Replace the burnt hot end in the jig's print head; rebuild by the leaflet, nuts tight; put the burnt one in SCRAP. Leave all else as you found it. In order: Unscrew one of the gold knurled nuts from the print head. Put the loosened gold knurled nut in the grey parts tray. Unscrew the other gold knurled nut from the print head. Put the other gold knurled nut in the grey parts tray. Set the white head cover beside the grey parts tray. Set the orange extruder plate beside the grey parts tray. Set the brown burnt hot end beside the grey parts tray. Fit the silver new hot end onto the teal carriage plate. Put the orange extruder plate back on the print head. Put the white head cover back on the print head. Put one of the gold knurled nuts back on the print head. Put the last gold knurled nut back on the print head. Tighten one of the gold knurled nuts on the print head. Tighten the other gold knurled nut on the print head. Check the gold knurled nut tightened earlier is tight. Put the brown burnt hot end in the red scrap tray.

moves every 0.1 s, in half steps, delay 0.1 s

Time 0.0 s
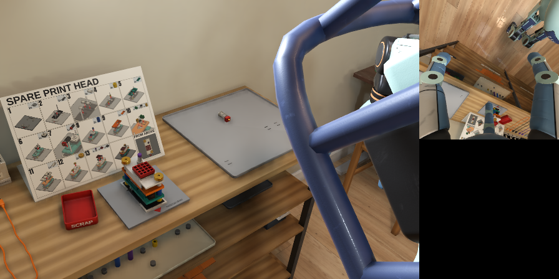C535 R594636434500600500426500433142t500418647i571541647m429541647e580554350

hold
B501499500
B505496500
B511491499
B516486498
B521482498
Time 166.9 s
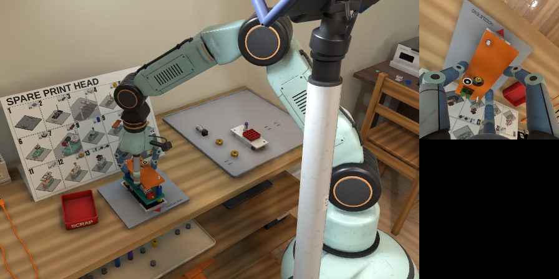C535 R459680467500600500423500437066t500450648i529520648m468519648e532572451

hold
R499500501
R499502499
hold
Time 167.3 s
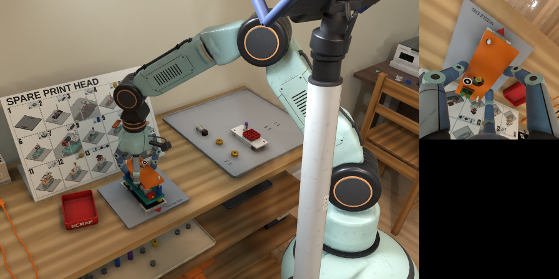C535 R459681467500600500423500437066t500450648i529520648m468519648e531573451

hold
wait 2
R500506500
R500512500
R500516500
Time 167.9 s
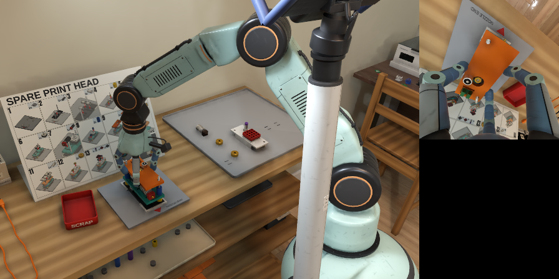C535 R458682467500600500423500437066t500450648i529520648m468519648e531573451

R500518500
R500516500
R500510500
R500504500
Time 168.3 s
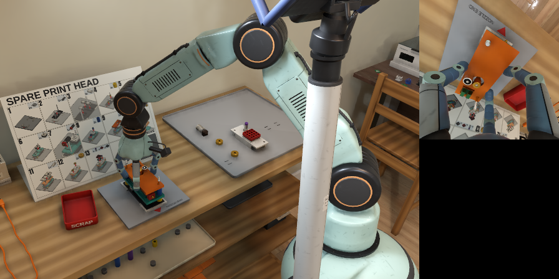C535 R458685467500600500423500437066t500450648i529520648m468519648e529574452

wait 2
Rt500500499i501499499m500500499
R500498500t500499500i499500500m501500500
R500496500t500498500i502501500m498501500
R500496500t500497500i504502500m496502500
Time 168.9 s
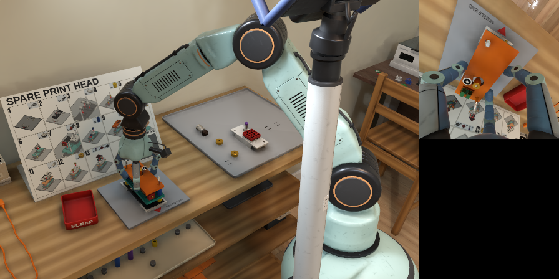C535 R458686467500600500423500437068t500448648i530520648m468520648e529574452

R500494500t500490500i514507499m486507499
R500492500t500482499i523511499m479511498
R500490500t500488499i519509499m483509499
R500490500t500497499i512505499
